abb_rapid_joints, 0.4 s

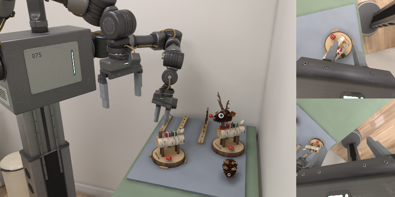R joints 142 -11 -137 83 -34 57 -169, 527 4 1353, 0 0 -100, 0 -100 0, 110. L joints 78 79 -92 132 -66 0 -127, 334 370 1071, 1 -31 -95, -100 -3 -1, 40. Torso joints 921. Base. Camera 1122 -469 1662, -66 64 -38, 70 71 -2
T_ROB_R: MoveAbsJ [142.2,-10.6,-137.5,83.2,-34.1,56.8,-169.1], vmax, fine, tool0;
T_ROB_R: g_MoveTo 110.0;
T_ROB_L: MoveAbsJ [77.7,78.9,-91.8,131.9,-66.4,-0.2,-127.5], vmax, fine, tool0;
T_ROB_L: g_MoveTo 40.0;
Set_torso [920.9];
Set_base [0.0,0.0,0.0];

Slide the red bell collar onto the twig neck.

T_ROB_L: MoveAbsJ [79.1,79.2,-90.7,132.7,-68.1,1.5,-126.4], vmax, fine, tool0;
Set_base [0.1,0.0,0.0];
